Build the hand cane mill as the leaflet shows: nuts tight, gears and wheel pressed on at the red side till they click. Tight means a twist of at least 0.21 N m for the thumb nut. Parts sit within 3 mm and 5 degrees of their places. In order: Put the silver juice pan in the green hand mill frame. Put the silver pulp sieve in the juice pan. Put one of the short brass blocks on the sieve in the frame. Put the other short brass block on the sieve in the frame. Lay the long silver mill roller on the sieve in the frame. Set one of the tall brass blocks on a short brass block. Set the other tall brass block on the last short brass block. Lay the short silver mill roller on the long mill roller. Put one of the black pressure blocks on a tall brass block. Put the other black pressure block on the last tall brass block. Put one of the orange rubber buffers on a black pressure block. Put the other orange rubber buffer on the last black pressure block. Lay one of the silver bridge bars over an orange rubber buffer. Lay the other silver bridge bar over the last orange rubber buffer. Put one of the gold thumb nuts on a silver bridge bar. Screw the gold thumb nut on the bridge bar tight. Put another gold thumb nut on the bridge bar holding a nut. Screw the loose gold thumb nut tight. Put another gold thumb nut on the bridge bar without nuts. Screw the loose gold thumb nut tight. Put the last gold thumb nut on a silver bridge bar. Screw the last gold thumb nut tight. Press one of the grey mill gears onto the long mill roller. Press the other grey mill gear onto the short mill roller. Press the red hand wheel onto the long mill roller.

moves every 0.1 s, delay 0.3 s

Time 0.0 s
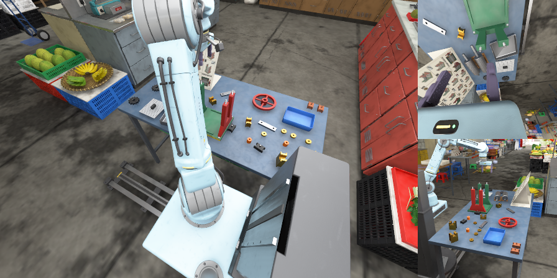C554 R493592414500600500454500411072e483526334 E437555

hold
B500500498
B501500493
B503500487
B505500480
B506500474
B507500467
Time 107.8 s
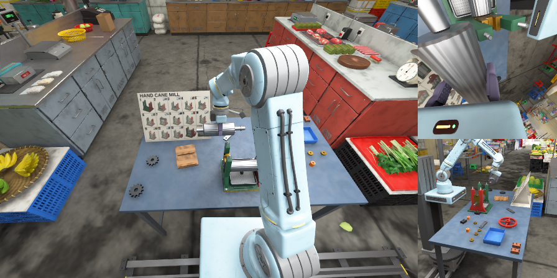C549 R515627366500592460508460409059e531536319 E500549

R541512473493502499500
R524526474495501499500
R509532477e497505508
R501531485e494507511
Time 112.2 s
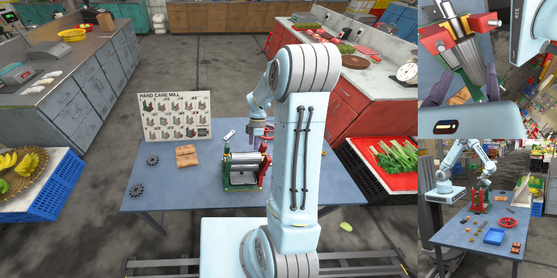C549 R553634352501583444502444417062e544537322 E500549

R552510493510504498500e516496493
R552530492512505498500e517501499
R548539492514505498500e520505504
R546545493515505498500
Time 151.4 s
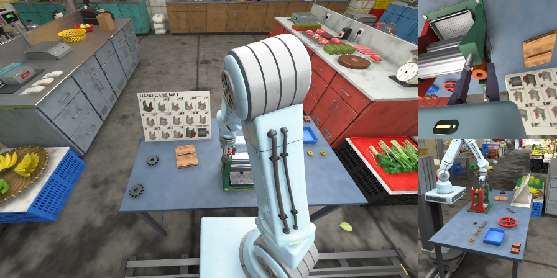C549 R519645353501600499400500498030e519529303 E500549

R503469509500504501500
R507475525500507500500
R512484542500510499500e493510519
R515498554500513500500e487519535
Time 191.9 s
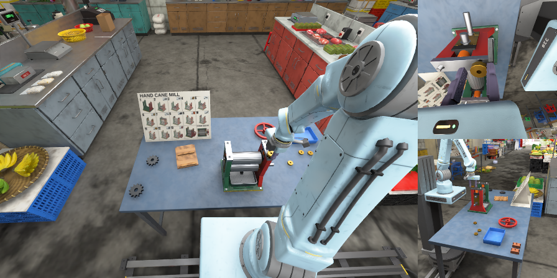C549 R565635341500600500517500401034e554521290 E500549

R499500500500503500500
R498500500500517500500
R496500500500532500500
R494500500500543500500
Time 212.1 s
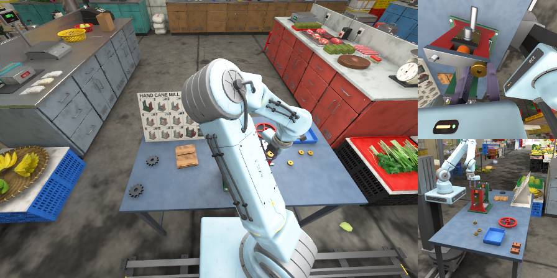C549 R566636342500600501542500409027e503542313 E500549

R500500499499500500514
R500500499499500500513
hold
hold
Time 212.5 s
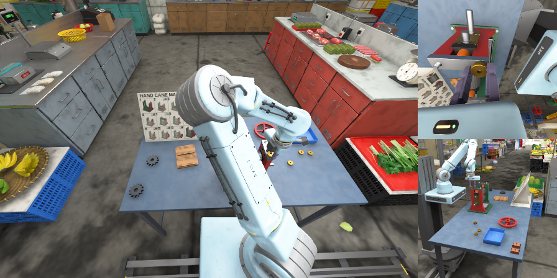C549 R566636342500600501529500404027e499545314 E500549

R501500499500496500500e500500501
R504501499500481500500e503498502
R507501500500465500500e515489497
R507501503500452500500e528477490
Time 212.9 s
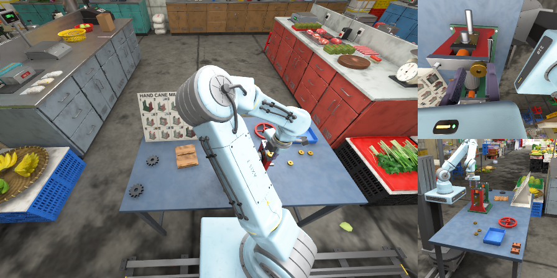C549 R566636342500600500530500405040e499545315 E500549

R507500505500444500500
R505499508500442500500
R503499510500443500500
R501500510500443501500
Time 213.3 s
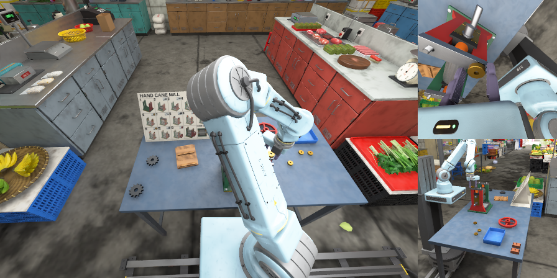C549 R568636342500600500577500436040e506541313 E500549

R499500510500442501500
R497499509500442500500
R495499508500444500500
R495500506500451500500e522492492
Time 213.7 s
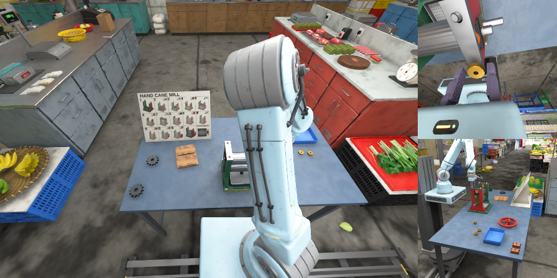C549 R570636346500600500599500517040e521531308 E500549

R496500504500461500500
R497500502500478500500
R498500501500493500500
hold
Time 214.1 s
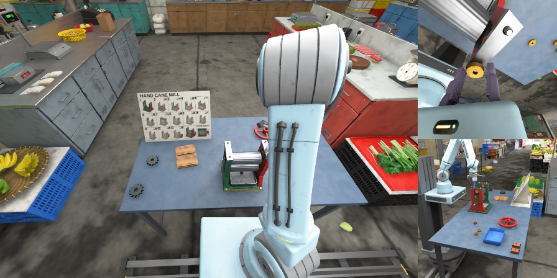C549 R568636349500600500557500582040e531527304 E500549

hold
R498501497
R497501495500500500478
R498500496
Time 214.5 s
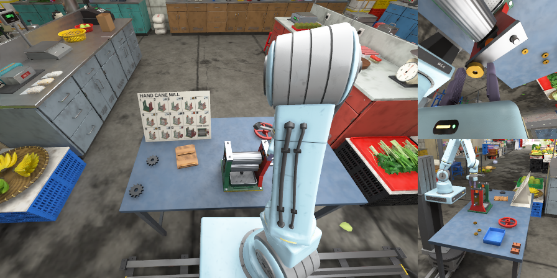C549 R567636350500600500546500589040e533526303 E500549

R499500499
hold
hold
hold
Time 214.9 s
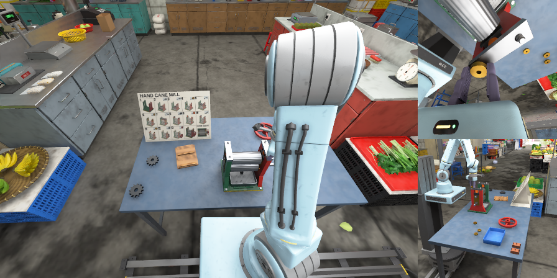C549 R566636348500600501546500589027e533526302 E500549

R500500501500501500500
R500500500500505500500
R501500500500510500500
R501500499500519500500
R502501499500526500500
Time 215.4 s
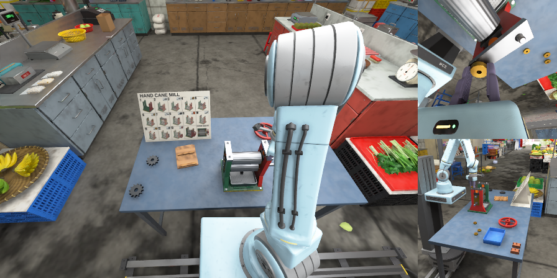C549 R566636348500600500547500588027e533526302 E500549

R502501498500529500500
R502501498500530500500
R502501497500531500500
R502501496500529500500
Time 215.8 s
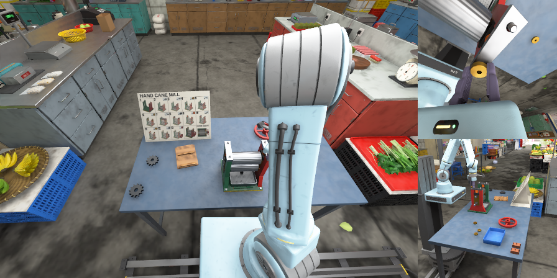C549 R567636347500600500571500571027e531527303 E500549

R501500497500519500500
hold
hold
R499500499500501500515
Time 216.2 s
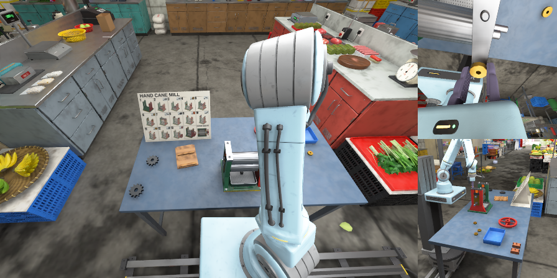C549 R568636346500600500593500537029e526528305 E500549

R499500499500501500508
hold
hold
hold
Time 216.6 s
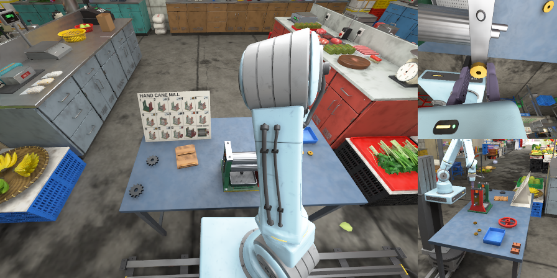C549 R568636346500600501594500534035e525528305 E500549

R501500499
R502500500
hold
hold
hold
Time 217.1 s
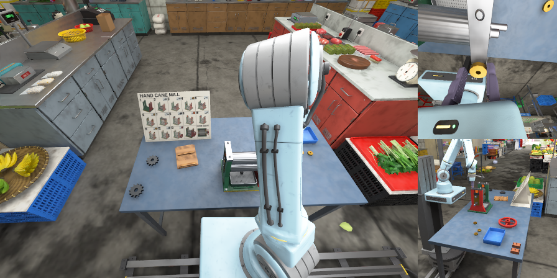C549 R568636346500600501594500533037e526528305 E500549

R500489500
R501478500500499500505
R507474503500494500500
R515478508500488500500
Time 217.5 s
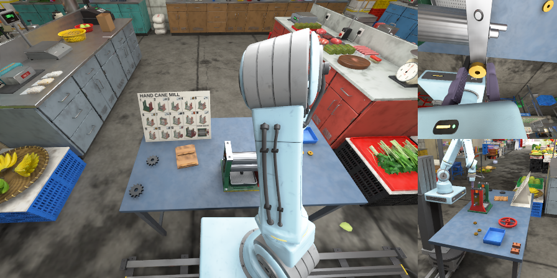C549 R569636346500600500594500533037e526529305 E500549

R525492514500481500500e513503512
R532506517500476500500
R536515520500472500500
R539518520500469500500
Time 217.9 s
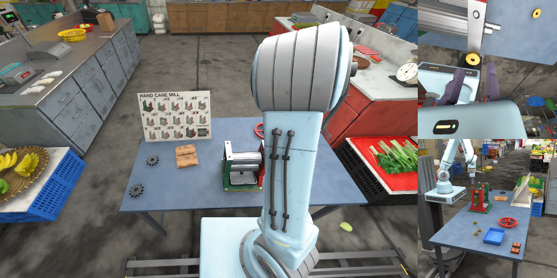C549 R573626349500600501589500545042e528525299 E500549

R540520520500466500500
R540522521500462500500
R542523522500459500500
R542523522500458500500
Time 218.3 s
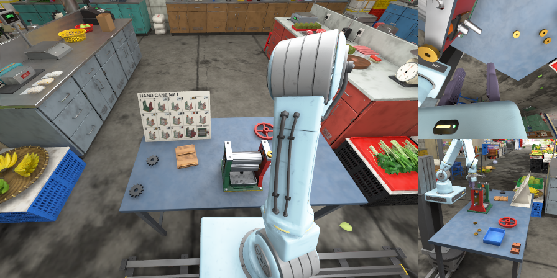C549 R589632357499600500562500579042e539530312 E500549

R542523522500457500500
R541523522500457499500
R541523522501457499500
R541523522501458500500
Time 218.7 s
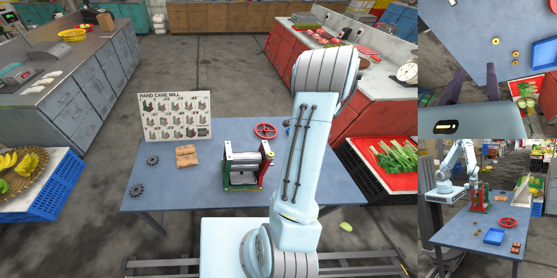C549 R607643366499600499505501600042e556539324 E500549

R542524522500458500500
R543528523500457500500
R541531523500458500500
R539535521500460499500
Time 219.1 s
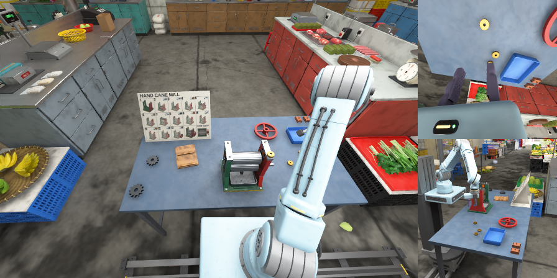C549 R625653376499600500444500583042e576550331 E500549

R534539519501463499500
R523539513501470500500
R513535507500478500500
R505525504500487499500
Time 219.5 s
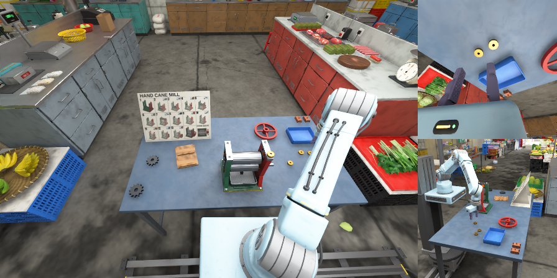C549 R643667385499600499406500535042e595568335 E500549

R501516502
R499508501
hold
hold
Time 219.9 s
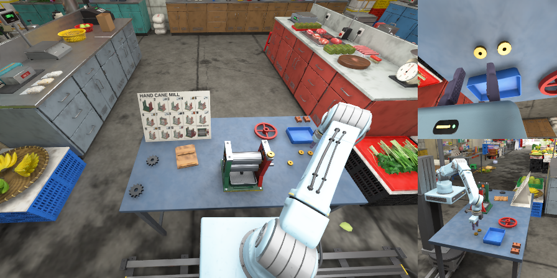C549 R648680387499600499400499508042e604582337 E500549

R500500500
R500500500500499500500
hold
R500500500500500500500
hold
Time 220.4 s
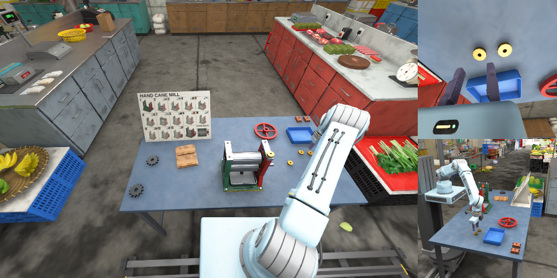C549 R648681388500600499400500508042e604584338 E500549

R500502500
R500510499500498500500
R500520499501497500500
R500524499501497500500
R500522499
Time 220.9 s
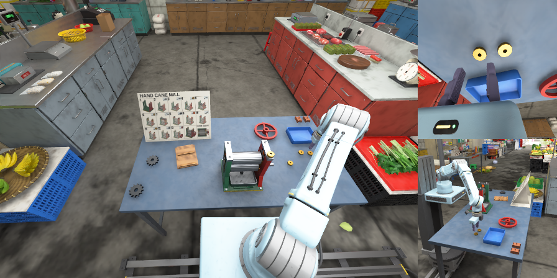C549 R648682388500600499400500507042e604584338 E500549

R500517500
R500512500
R500506500
hold
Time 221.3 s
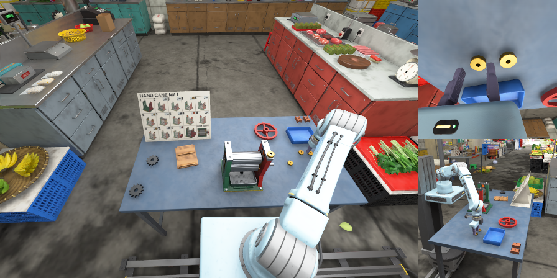C549 R648691387500600500400500504042e606590338 E500549

hold
R500500500500500500477
hold
hold
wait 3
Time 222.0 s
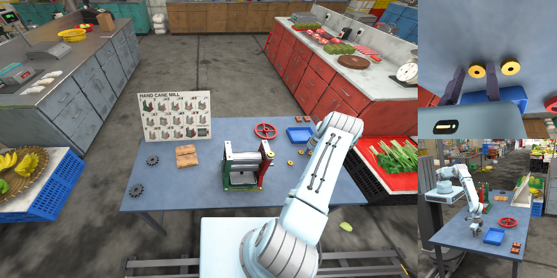C549 R648694387500600500400500504042e606592339 E500549

hold
hold
hold
hold
R500498500
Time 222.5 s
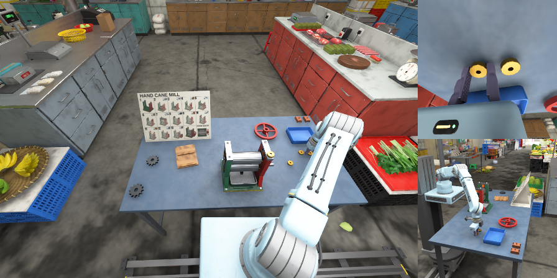C549 R648694387500600500400500504029e606592339 E500549

R500490500
R500482500
R500480500
R500482500
R500487500
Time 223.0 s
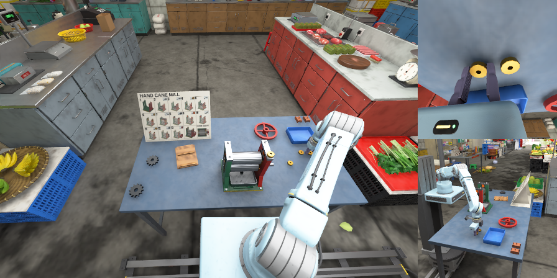C549 R648692387500600500400500504028e606591338 E500549

R500491500
hold
hold
hold
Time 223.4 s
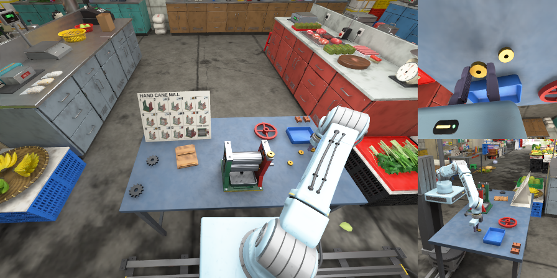C549 R648685387500600500400500504028e605585337 E500549

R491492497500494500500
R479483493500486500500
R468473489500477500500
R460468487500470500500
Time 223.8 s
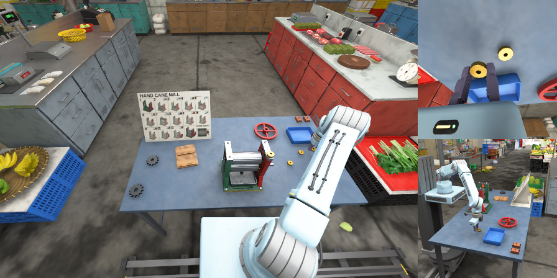C549 R648684387500600500400500504028e605585337 E500549

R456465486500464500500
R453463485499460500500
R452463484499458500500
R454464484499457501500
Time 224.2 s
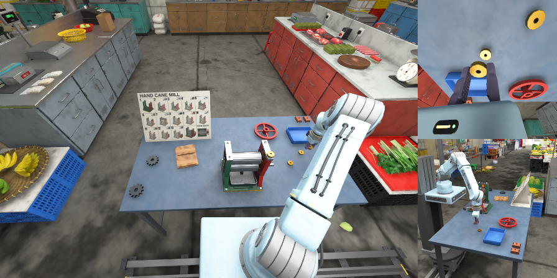C549 R636674383500600501404500472029e599569332 E500549

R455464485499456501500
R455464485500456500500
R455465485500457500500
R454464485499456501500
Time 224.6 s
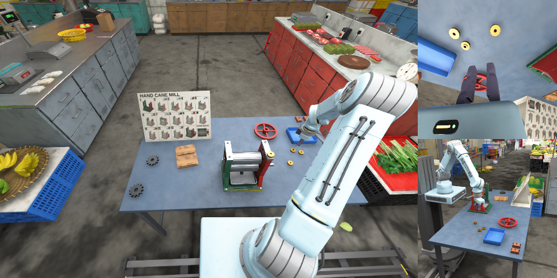C549 R615658377500600500438500421019e591550322 E500549

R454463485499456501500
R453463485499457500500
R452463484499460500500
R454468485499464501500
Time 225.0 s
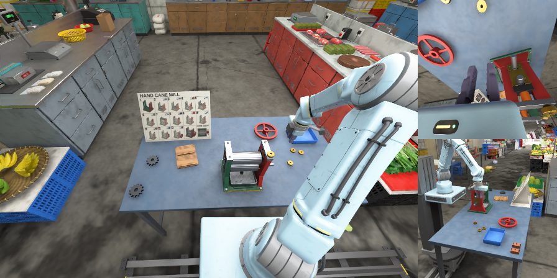C549 R596642370500600500499500400019e583537310 E500549

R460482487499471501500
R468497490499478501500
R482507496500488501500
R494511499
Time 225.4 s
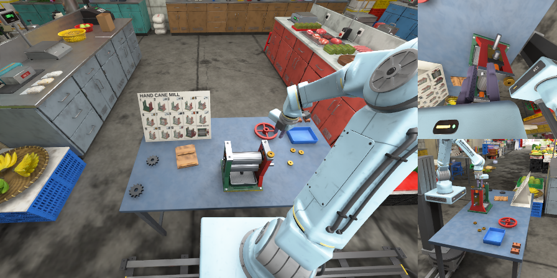C549 R576627364501600500556500417019e573527298 E500549

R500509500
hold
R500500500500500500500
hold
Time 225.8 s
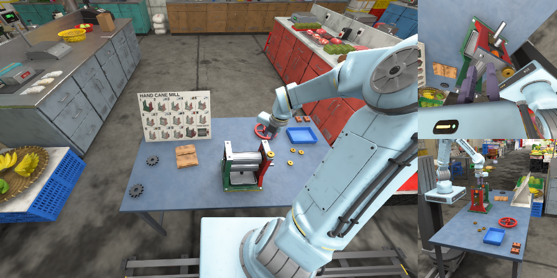C549 R567628361500600500572500431019e571526297 E500549

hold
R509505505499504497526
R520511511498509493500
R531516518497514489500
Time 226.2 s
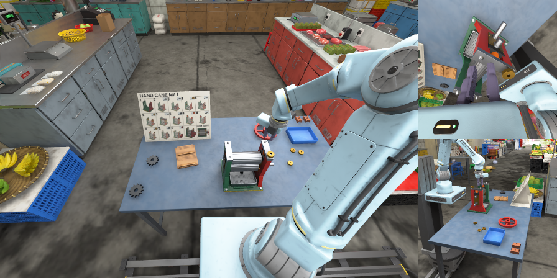C549 R567629361500600500572500431019e571526298 E500549

R539519521497518485500
R544522524498522481500
R547523526500525478500
R548524527502526475500
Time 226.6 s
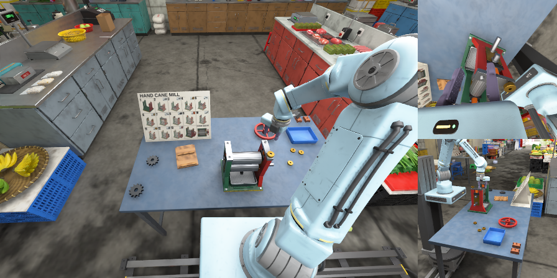C549 R577634366511599496560490420045e572530305 E500549

R548524526504526474500
R547525526506525473500
R545527525507523473500
R542532524509520473500
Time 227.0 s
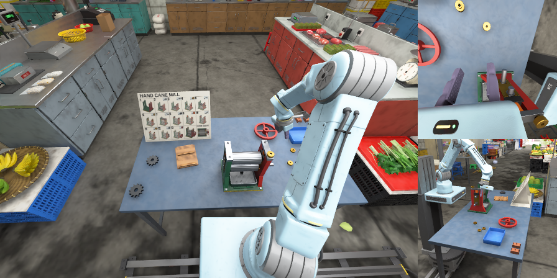C549 R597645377540591486520476405045e570541323 E500549

R537538521510518474500
R526543514509514479500
R515546508507509484500
R508542503504505490500
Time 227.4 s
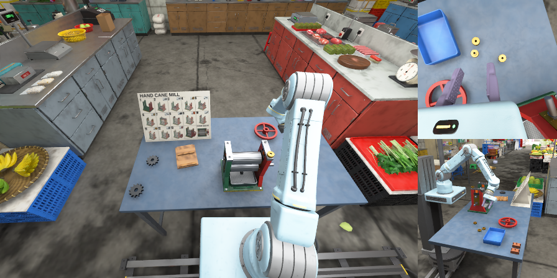C549 R616658387565572477480487403045e565560342 E500549

R503536501
R502524499
R503514499
R503507500
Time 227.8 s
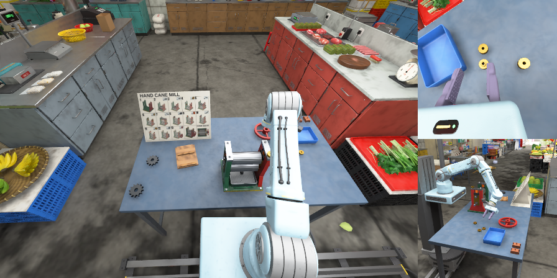C549 R622676390575560473466500406045e562581354 E500549

hold
R500501499
hold
hold
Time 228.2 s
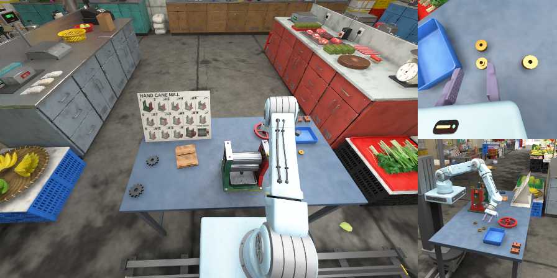C549 R623681390575560473466500406045e562587357 E500549

hold
R506510499500499500500
R511520498500498500500
R513523497
R510519497
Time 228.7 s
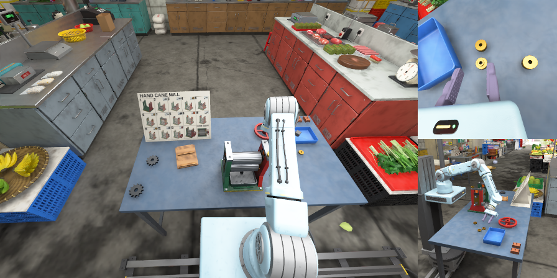C549 R623682390575560473466500406045e562587357 E500549

R507515498
R505512499
R503506499
hold
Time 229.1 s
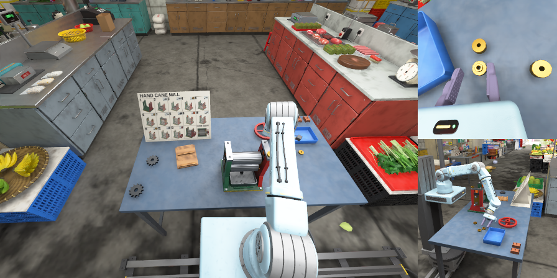C549 R627690389576560474468500405045e565594358 E500549

R500500500
R500500500500499501474
hold
R500500500500500500500
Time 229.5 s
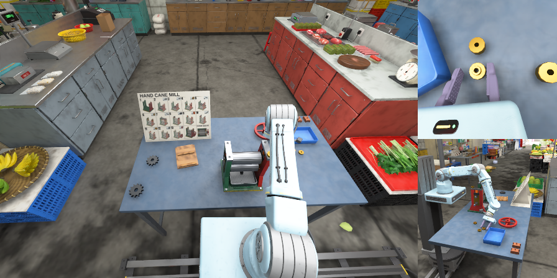C549 R629693388576560474468500405045e566597358 E500549

hold
hold
hold
R500499500
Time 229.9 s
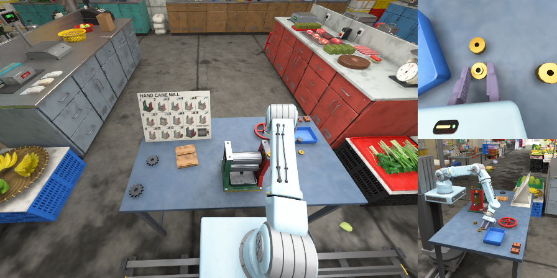C549 R629693388576560475469500405029e566597358 E500549

R500491500
R500482500
R500479500
R500482500
R500487500
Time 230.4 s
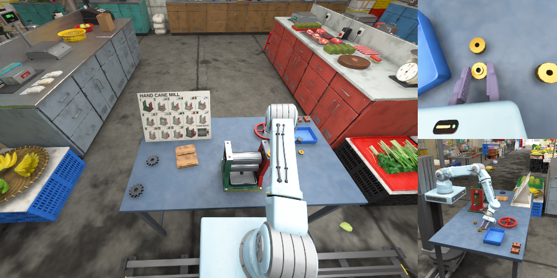C549 R629692388576560475469500405029e566595358 E500549

R500492500
R500496500
R500498500
hold
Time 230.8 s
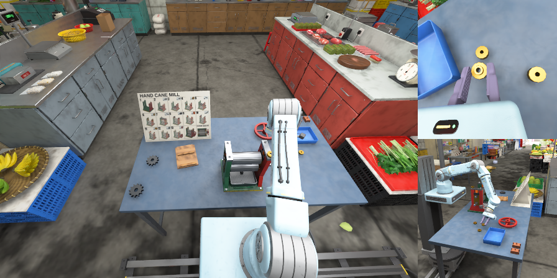C549 R629684388576561475469500405029e566589357 E500549

hold
R498502501503500509500
R496504501507500519500
R496504501510500527500
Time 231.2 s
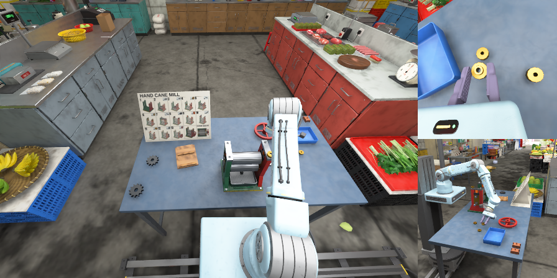C549 R629683388576560475469500405029e566588356 E500549

R493505502512499534500
R492503503514499537500e562480464
R493502503514500538500e558490464
R491501504514500539500e559501463
